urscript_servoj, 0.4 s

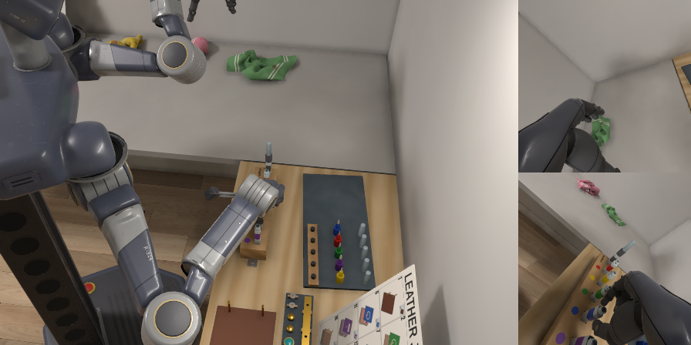R joints 78 72 -94 113 87 -56 -30, 417 -202 96, 7 1 -100, 52 86 4, 13, tips 15 27 124, 15 67 125, 7 44 68, -10 42 61, -22 39 55. L joints -32 100 49 98 -70 -112 -56, 478 262 382, 0 0 -100, -100 0 0, 96, tips 15 12 123, 21 -106 124, 4 -106 125, -13 -107 122, -28 -104 102. Torso joints 509. Base. Camera 97 -908 1041, 28 63 -72, 91 -40 0
servoj([1.3627, 1.2594, -1.6491, 1.9639, 1.5231, -0.9774, -0.5156]) # right
rq_move(220) # right
set_thumb([0.015, 0.027, 0.124]) # right
set_index([0.015, 0.067, 0.125]) # right
set_middle([0.007, 0.044, 0.068]) # right
set_ring([-0.010, 0.042, 0.061]) # right
set_little([-0.022, 0.039, 0.055]) # right
servoj([-0.5576, 1.7502, 0.8537, 1.7109, -1.2272, -1.9635, -0.9803]) # left
rq_move(0) # left
set_thumb([0.015, 0.012, 0.123]) # left
set_index([0.021, -0.106, 0.124]) # left
set_middle([0.004, -0.106, 0.125]) # left
set_ring([-0.013, -0.107, 0.122]) # left
set_little([-0.028, -0.104, 0.102]) # left
set_torso([0.509])
set_base([0.000, 0.000, 0.0000])

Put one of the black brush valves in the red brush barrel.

servoj([1.3412, 1.2782, -1.6287, 1.9755, 1.3918, -0.9511, -0.2554]) # right
rq_move(221) # right
set_thumb([0.016, 0.028, 0.124]) # right
set_index([0.015, 0.066, 0.125]) # right
set_middle([0.007, 0.044, 0.074]) # right
set_ring([-0.010, 0.040, 0.066]) # right
set_little([-0.021, 0.039, 0.060]) # right
